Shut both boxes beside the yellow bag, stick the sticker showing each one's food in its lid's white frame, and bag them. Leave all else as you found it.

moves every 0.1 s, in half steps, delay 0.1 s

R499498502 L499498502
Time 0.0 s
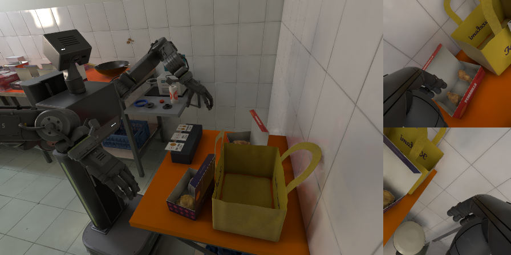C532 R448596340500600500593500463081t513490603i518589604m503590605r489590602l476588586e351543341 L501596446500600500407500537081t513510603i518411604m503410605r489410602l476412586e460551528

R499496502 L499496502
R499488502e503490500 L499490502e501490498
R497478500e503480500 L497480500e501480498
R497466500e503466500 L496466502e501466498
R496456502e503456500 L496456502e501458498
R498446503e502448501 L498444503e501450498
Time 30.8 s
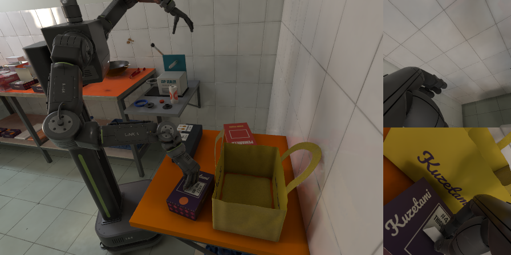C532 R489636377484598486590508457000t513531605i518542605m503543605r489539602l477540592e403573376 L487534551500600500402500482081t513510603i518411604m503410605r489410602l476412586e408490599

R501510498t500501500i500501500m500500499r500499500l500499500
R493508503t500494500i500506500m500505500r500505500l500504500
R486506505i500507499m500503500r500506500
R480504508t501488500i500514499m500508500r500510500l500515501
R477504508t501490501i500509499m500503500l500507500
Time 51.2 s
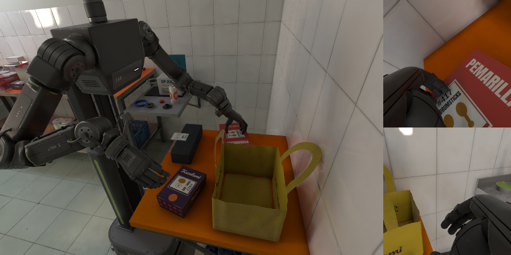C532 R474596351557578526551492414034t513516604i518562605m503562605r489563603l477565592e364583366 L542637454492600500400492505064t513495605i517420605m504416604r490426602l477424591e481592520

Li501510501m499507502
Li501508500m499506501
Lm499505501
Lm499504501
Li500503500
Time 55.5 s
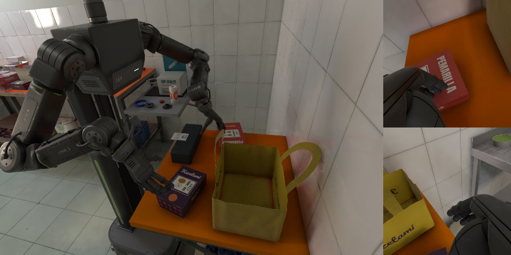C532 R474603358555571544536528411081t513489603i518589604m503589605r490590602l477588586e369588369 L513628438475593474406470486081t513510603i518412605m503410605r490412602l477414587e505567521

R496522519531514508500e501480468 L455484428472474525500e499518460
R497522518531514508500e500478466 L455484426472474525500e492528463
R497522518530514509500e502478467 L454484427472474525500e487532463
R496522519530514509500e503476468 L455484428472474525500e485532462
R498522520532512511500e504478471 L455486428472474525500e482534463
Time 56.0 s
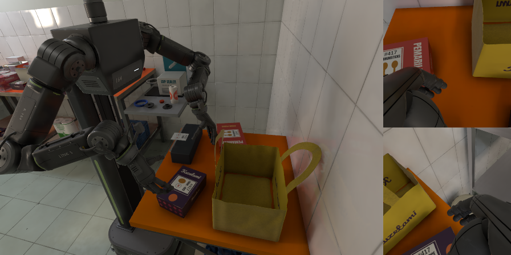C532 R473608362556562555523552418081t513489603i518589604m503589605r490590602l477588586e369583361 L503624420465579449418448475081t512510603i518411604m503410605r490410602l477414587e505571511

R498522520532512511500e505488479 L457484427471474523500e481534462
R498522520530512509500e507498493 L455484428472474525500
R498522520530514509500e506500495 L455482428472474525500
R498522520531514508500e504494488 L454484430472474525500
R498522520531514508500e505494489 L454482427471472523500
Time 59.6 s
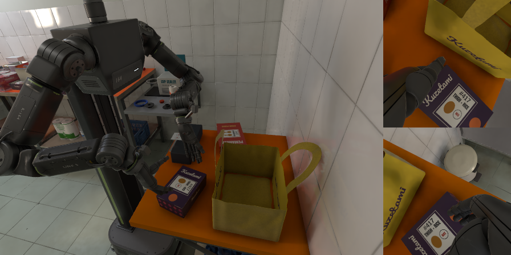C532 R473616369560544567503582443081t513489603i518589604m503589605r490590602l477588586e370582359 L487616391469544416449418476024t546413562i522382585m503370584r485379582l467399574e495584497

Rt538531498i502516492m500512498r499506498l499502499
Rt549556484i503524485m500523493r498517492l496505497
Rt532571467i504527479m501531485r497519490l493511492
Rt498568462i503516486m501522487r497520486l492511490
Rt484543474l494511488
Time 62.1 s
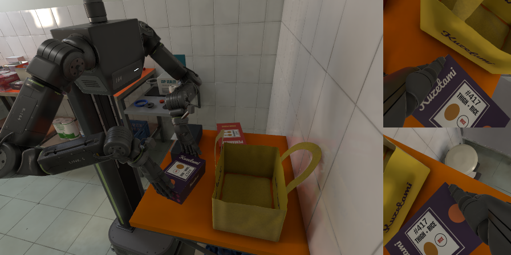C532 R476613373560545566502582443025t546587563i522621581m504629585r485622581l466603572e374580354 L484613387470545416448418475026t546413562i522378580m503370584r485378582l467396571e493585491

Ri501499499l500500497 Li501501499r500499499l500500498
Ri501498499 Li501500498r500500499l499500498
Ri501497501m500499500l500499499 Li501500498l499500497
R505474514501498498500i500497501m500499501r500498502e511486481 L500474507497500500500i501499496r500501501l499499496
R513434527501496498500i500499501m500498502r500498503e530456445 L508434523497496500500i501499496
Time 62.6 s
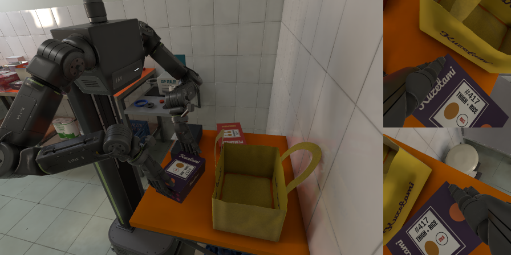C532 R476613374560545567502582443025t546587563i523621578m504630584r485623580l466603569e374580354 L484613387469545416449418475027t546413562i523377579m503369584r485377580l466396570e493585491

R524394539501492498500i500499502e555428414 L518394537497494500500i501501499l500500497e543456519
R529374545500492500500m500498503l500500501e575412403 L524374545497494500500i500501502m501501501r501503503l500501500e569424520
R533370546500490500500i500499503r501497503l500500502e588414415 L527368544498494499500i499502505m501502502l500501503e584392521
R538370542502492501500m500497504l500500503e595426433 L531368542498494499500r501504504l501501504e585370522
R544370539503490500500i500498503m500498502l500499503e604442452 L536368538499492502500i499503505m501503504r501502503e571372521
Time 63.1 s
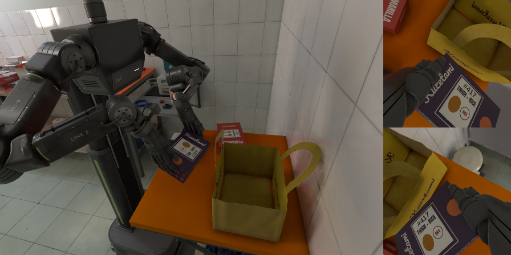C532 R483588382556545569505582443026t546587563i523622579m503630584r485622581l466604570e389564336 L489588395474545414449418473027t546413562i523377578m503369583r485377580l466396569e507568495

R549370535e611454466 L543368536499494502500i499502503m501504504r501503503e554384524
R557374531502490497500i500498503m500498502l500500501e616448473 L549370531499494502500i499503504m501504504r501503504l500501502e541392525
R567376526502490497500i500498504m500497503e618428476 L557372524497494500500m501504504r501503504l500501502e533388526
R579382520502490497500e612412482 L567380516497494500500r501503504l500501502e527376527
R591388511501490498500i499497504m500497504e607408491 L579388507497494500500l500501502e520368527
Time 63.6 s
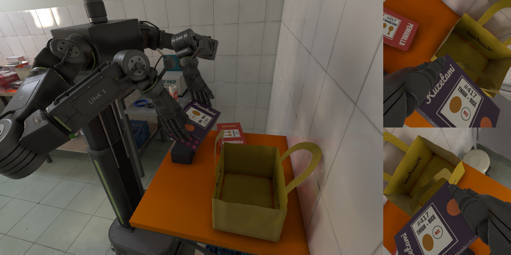C532 R493565387553545572508582443026t546587563i523622579m503630585r485622581l466604571e408554330 L500565400478545413451418470026t546413562i523378580m504371585r485378581l466396571e515549499

R600404501501490498500e599414502 L591402497497492500500i500503503m500504504e508372520
R611422489504490498500m501496504r500497503e593424511 L603418483497492500500e504384505
R619450475504490498500i500497504e580434516 L611446469496492499500i500504504m500504505l501503503e498414486
R624480461504492498500i500496504m501497503e570446519 L614476454496492499500m500504505l501503504e497456466
R618516449502492497500i500497504m501496504r501497504l500499500e561458522 L609512445496492499500i499504505l500502502e498496444
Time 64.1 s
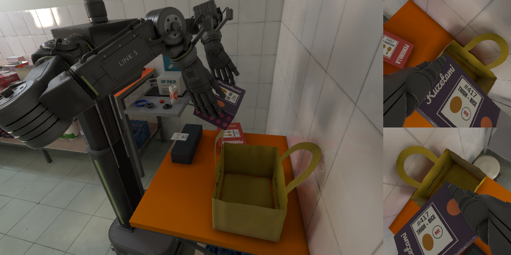C532 R518548382547545576511582444026t546587563i523622580m504629585r485622581l466604571e431534331 L524548397484545412453418467025t546413562i523379580m504371586r485379582l467397573e517522501

R608548442502492497500e552472520 L597546437496492499500
R589576441501492496500i499496505l500500499e545500520 L580574434496492499500m500503504r502502502
R570596444501492496500m500496505l500499501e536524518 L560596437496492499500i500504504l500501500e494564427
R549612452502492497500i499495505r500497503 L539610442496492499500m501503503l500500499e489572433
R533624457502492497500l500500501 L522622449497492500500m501506505r501502502l500499499e486570438
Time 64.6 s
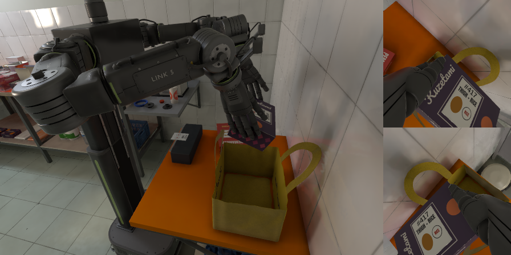C532 R536564369542545579515582445025t546587563i522621580m504629586r486621582l466603571e439533334 L541564384489545411455418464025t546413562i523379581m504371586r486379582l467398572e516530487

R515632466501492498500i499496504 L504628456497492500500m500505504l500500501
R500634473501492498500i499495505 L490632463496492499500m500503503l500499500
R493612483i500495505 L483610473496492499500m500503503r500501501
R492570494r500498502 L484566484i499504505l500499499
Ri500495505 Ll500499499
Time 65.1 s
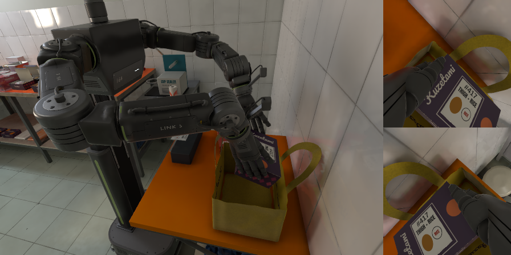C532 R537588361539545580517582446024t546587563i522620581m503628586r485621583l466603572e439544336 L541588377494545411457418462025t546413562i523379581m504372586r486379582l466396571e513543479

Ri500495505 Lm500503503
Rm501497503r500499501 L494498501i499504504r500501502
hold
Li500504504m500503504
Rm500498502 Li500505505r500501501
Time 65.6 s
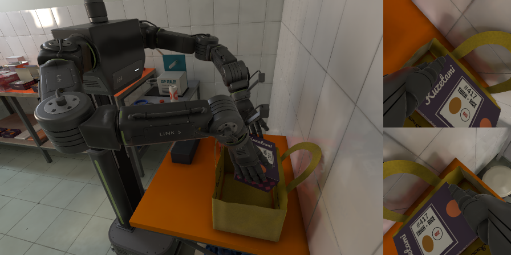C532 R537589361539545580517582445024t546587563i522620582m504628587r485621583l466603572e439544336 L541589377494545411457418462025t546413562i522379581m504371586r485378582l466396570e513544479

hold
Ri500496505 Lr500502502
Lr500501500
R499518512 L494516498
R499556509r501499501l500499501 L494552495497502500500m500502502r500500499
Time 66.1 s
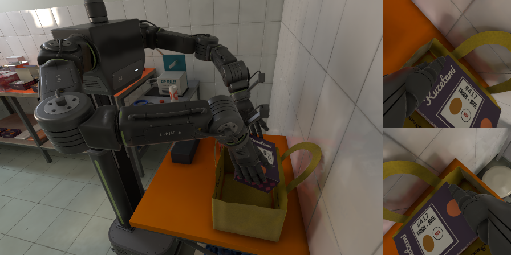C532 R537590361540545580517582445025t546587563i522621581m504629586r485621582l466603572e439545336 L541590377494545411457418462024t546413562i522380582m504372587r485379583l466396570e513544479

R499592509l500501499 L494588495i501504504r500500499
R499612509m500498502 L494606495r500500498e478554476
R499616512i500496505r500499502l500499500 L495612496m500501501r500500498e473556476
R499616512l500499501 L496612499r500500498e469556471
R496616512i500494506l500501499 L496614499r500499497e463560466
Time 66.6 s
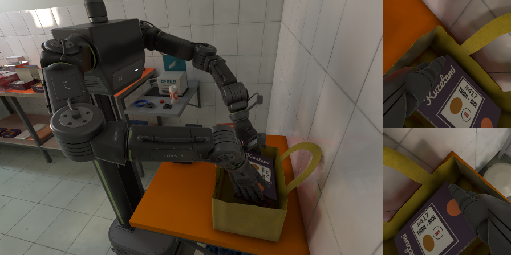C532 R537611361539545580517582446025t546587563i522621581m504629585r485622582l467603571e441554340 L541611376494545411457418462024t546413562i522380581m503372586r485379583l466396570e509554475

R496616512i500492507r500500501l500500501 L494612498i501504505r500498496
R496604512i500493506m500498503r500499501l500499501 L494600498r500498495
R499580512i500495505l500500499 L494574498
R497552510l500500499 L494546501i501505505m500502502r500499497
R499528509m500499501l500500499 L495524504i500504505r500501502l500501501
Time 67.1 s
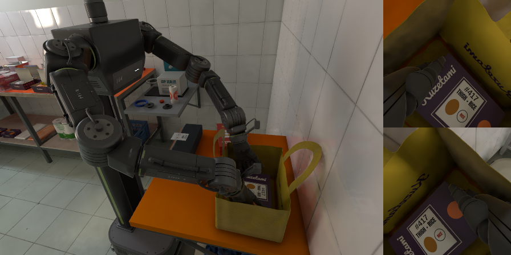C532 R537630361539545580518582446024t546587563i523620582m504628587r486621583l466603571e444564346 L541630376494545411457418462025t546413562i524379581m504371585r485377579l466395570e501564469

R497514508m500499501l500500501 L495512504i499504505r500500501l500501500
Rm500499501 Li498504504r500502503
Li498507507m500501502l500501500
R499502509r499501498l500500499 Li498507507m500501502l500500501
Rr499501498 Li499503502m500499500l500501501
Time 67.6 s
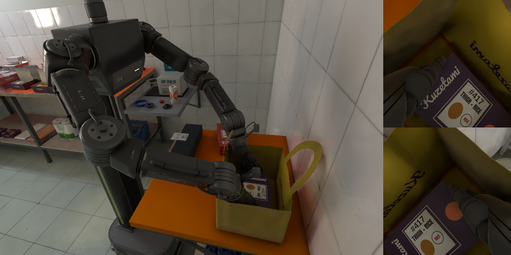C532 R537632360539545580517582445023t546587563i523619583m504628587r486620584l467603572e444565347 L541632377494545411457418462023t546413562i523382585m504372587r485378582l467397571e500565469

Ri499497503m500499500r499501497 Li499501500m500499498l500500501
Rm500500499r499501497l500501499 Li499501499
Ri499498503r499501497 Li499501499m500500499
Rm500501499r499501496 Li499501499l500500499
Ri500498502r499502496l500501498 Li499501499m500498498
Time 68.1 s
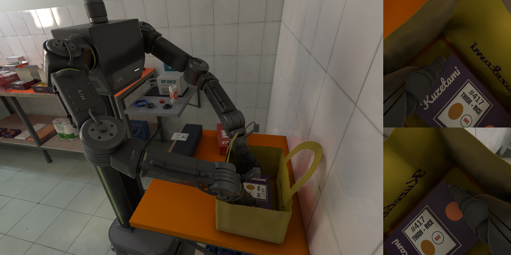C532 R537632360539545580518582445024t546587563i522620582m504628586r485621583l467603572e445565347 L541632377494545411457418462023t546413562i523382584m504373588r485379582l467397572e500565469

Ri500496503m500499501r500502495 Li499500498m500498497
R498502506500500500500i499497503m500501500r500501499 L496496502500500500500i499500497m500498497
R497502500493502503500r501498503l499500500 L499498509507498497500i499499496m500498497l500499498
R497498498489504502500r501498503l499501499 L501494513511496498500i499499496m500498498
R497482498490502503500i500499501 L501480513510496497500i500498498m500497496
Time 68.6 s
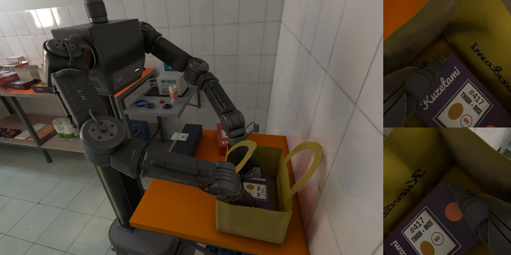C532 R537633360540547579517581444024t546587563i522619583m504630585r485621581l466603573e445565347 L541632377495547412457419460023t546413562i521381581m504373588r485379582l467398573e500565468

R497456500i500501499m500501499l500502498 L499456509i501498500m500498497e516486516
R499426502i501502497 L498424506m500498497
R498402503 L498400503i501501502m500498498
R498388503i500502498e486446468 L498386503
R498384503i500501499e487444471 L498384503
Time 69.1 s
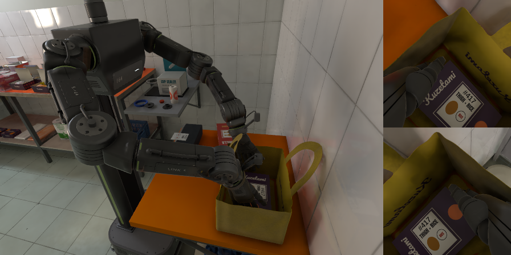C532 R537620359540550577515579441025t546587563i523620582m504630584r485621582l466604571e442559343 L542620378497550413457421456025t546413562i522379581m504371586r485379582l467398574e505561473

R498384503e490448476 L498384503m500499498
R498384503e492450480 L498384503
R498384503 L498384503m500501500
R498398503 L496398502m500501501
R498432503 L498434503
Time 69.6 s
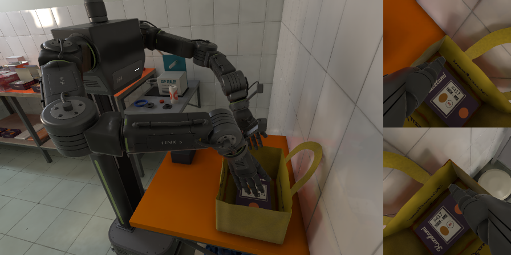C532 R537594359540550577515579441025t546587563i522620581m504630584r485621582l466604571e439546336 L542593378497550413457421456025t546413562i523379581m504371585r485379582l467398574e512547478

L498468503
hold
hold
hold
hold
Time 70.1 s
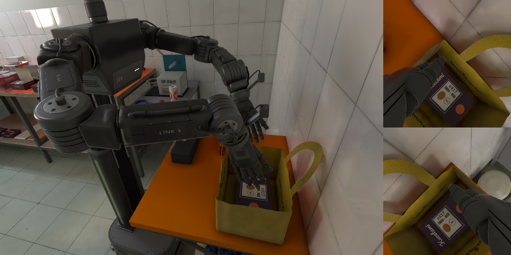C532 R537590359540550577515579441025t546587563i522620581m504630584r485621582l466604571e439544336 L542590378497550413457421457025t546413562i523379581m504371585r485379582l467398574e512546478

R498498503
hold
R498496503 L496498505
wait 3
R514496539500498500500 L496510544499498502500e511502540
R528496577502494501500 L495522585498496503500e518510582
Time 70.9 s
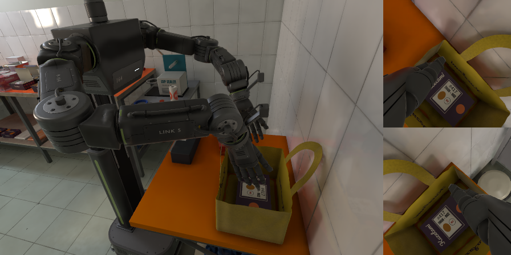C532 R537590360540550577515579441025t546587563i522620581m504630584r485621582l466604571e439544336 L541590378497550413457421457025t546413562i523379581m504371585r485379582l467398574e513546480

R537494610502492504500 L494530621498492506500e519518614
R536492622502492504500 L494534631498492506500e510520623
R527492623502492504500 L493534630498492506500e502518620
R517492620502490504500 L490534626498494506500e495514617
R506494618504490505500 L492534625499494504500e487512617
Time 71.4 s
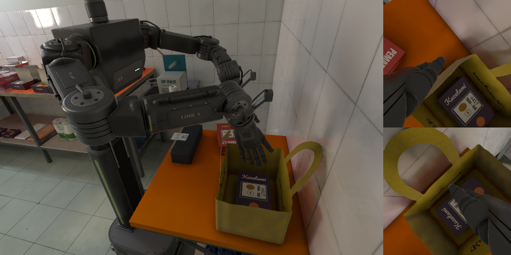C532 R544589382534549580517581443025t546587563i522620581m504630584r485621582l466604571e451545343 L541596402500548412462419456025t546413562i523379581m504371585r485379582l467398574e515549505

R498500619505490504500 L490534626499494504500e479510618
R491508619505492504500 L492534627499492504500e473508613
R486516618502492504500 L492534627498492506500e466506609
R481528615502490504500 L493534626498492506500e461500605
R478540610502490504500 L492534625498494506500e458496600
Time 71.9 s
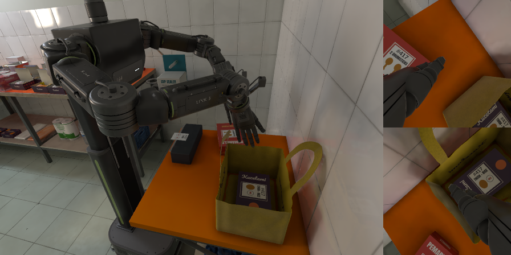C532 R543590407527548583518583446025t546587563i522620581m504630584r485621582l466604571e459546351 L540603429503547412467417455025t546413562i523379581m504371585r485379582l467398574e509550530

R475552603505490504500 L492534625498494506500e453490597
R475562596505490504500 L491534622499494504500
R477572590504490505500 L491534622499492504500
R481580585502492504500 L491534622499492504500
R484586580502492504500 L493534623498492506500
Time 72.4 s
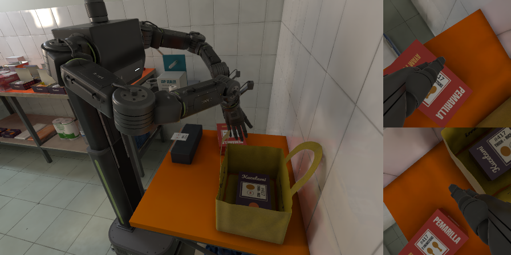C532 R539603429519547586519585450025t546587563i522620581m504630584r485621582l466604571e464554361 L539611455506546411473415454025t546413562i523379581m504371585r485379582l467398574e498548550

R487586572503492502500e518542560 L492530617498494506500
R489560549503494502500e513528544 L493520581
R494530523 L494510543500498500500
R495508504
hold
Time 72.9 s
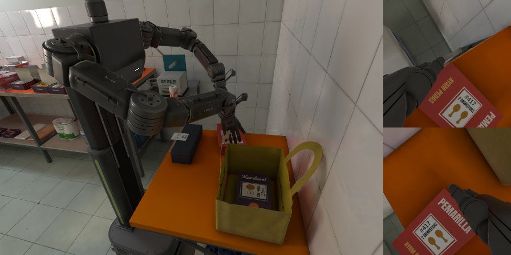C532 R537616441514546588519586452025t546587563i522620581m504630584r485621582l466604571e466560368 L538616474508545411477414455025t546413562i523379581m504371585r485379582l467398574e491545558

hold
hold
hold
L498498499
R498498496 L498498496
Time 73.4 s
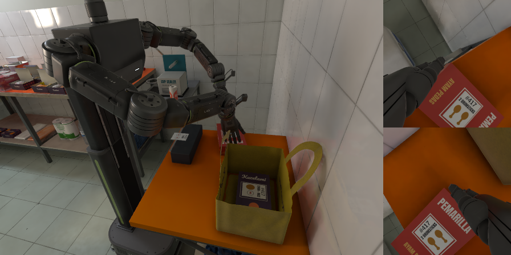C532 R537616441514546588519586452025t546587563i522620581m504630584r485621582l466604571e466560369 L538616474508545411476414454025t546413562i523379581m504371585r485379582l467398574e490545558

L497498493
R496498495
hold
hold
hold
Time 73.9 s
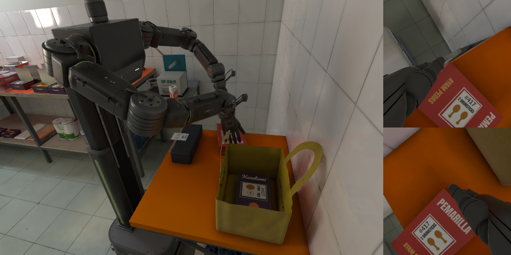C532 R537616440514546588519586452025t546587563i522620581m504630584r485621582l466604571e466560368 L538616473508545411476414454025t546413562i523379581m504371585r485379582l467398574e491545558

R497536500 L498538496502500501500
R499570502 L497574493
R499588504 L495590489
R499576509498500499500 L497576488e517536470
R497548518 L497546480e518524471
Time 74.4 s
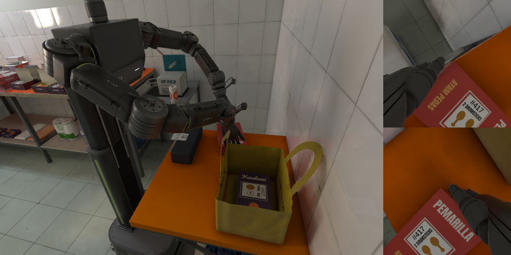C532 R537627441514545588519586453025t546587563i522620581m504630584r485621582l466604571e466564372 L538627472508546411477414454025t546413562i523379581m504371585r485379582l467398574e492550555

R496522526 L496522475500498500500
R497506525 L495504472
R496498519 L496498478
R497490510i500499501 L496490485
R498478506i500499501r499501500 L497478490
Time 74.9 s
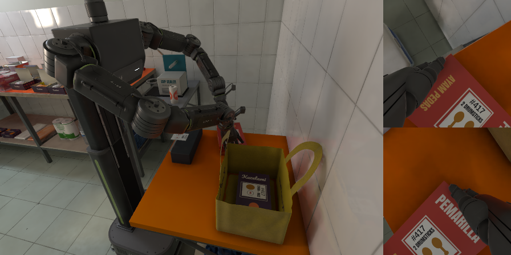C532 R537631445514546587520585451026t546587563i523622580m504631584r486622580l466605570e466567377 L538631468508546412477414453025t546413562i523379581m504371585r485378581l467397572e495553551

R496456505r499501500l500499501 L497454493
R496430505i500499502m500499501r500499502e511466478 L497430493l499499499
R495404504m500499500l500498502e512452469 L497406493i500501501m500501501r500500501
R495396504i500498502r500499500 L496396495r500501502l499500499
R496420502i500498503m500499501r500499500 L496420495i500502502
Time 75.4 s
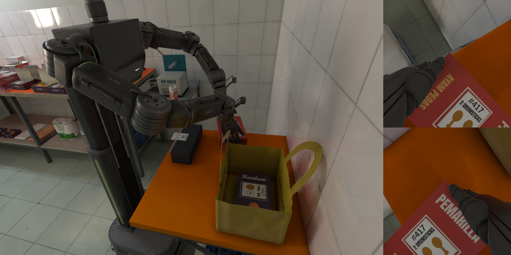C532 R537617445515547587520585451025t546587563i522621580m504630584r485622581l467604571e468560372 L538618468509547412477415453026t546413562i523378580m504370584r485377581l466395570e494548554

L496454495i500503503r500500501
R498484503i500498503r500499501 Lm500502502l499501500
Ri500497504r500500501l500499500 Lm500502503r500501501l499501499
Ri500496505l500499500 Li500503503r500501502l499501500
Rl500499499 Lr500501500l499500499
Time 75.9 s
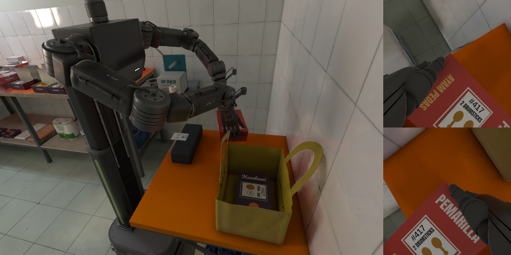C532 R537612445514547587520585451025t546587563i522621581m504629585r485622581l467603572e469558371 L538612468508547412477415453025t546413562i522379580m503371585r485378582l466396571e493546556

Ri500496504l499500499 Li500503504r501501501l499500497
R498484489i500498501l499500498 L500484476497502500500m500501501r501500499l500499497
R506462457503504500500i500496503l499501497 L510462445497504500500i500503504m500502502r501501501l500498496
R513440431503506500500i500498501l499501496 L520440418497506500500m500501502r500502502l500501499
R519426415503508500500i500498502l500502496 L526428405498508499500m500502503l500501502e553494440
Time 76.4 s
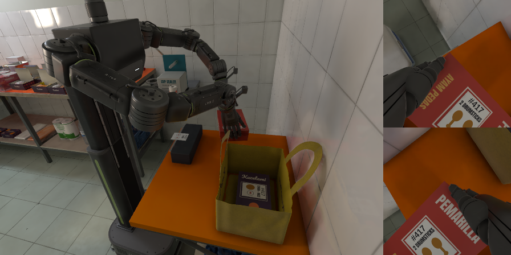C532 R538609441515547587519585451025t546587563i522620581m504629585r485622582l466604571e468557369 L539609464507546412477415453026t546413562i523378580m504370585r486377580l466395568e495546554

R525420414503508500500 L531420406498508499500m500502502e554488435
R528416419503506500500l501499502 L536416412498510499500r500502502l501501503e552482434
R531416423503506500500m500499502l501499502 L539416415497508500500m500502502r500502502e550480430
R533420423503506500500m500498502l500499503 L541420412497508500500i500503503m500501501r500502502
R530432413503508500500r500498502l500499501 L537434404497508500500r500501501
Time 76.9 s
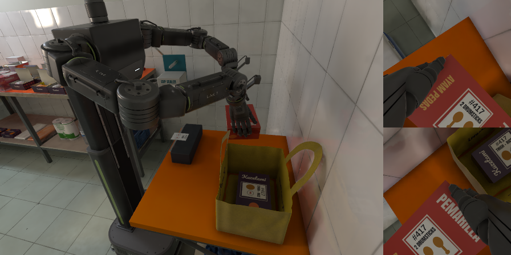C532 R545592421521547586516585450026t546587563i522622579m504630584r485623580l466605570e465547359 L548592444502547412475415454024t546413562i522380582m504372587r485379582l467397571e507542538

R522450400503508500500i501497504m500498503l500498502 L527450391497510498500
R509468391504508498500e474486464 L515468380497508498500m500500499
R499482386504506498500i501497504m499497503e469490461 L504482375497508498500m500500499
R490492384504506498500i500496505m499496504r500498502l500499502e463494459 L495492373497508500500i500502502m500500499
R484498385503506500500m499497503 L489500371497508500500m500500499
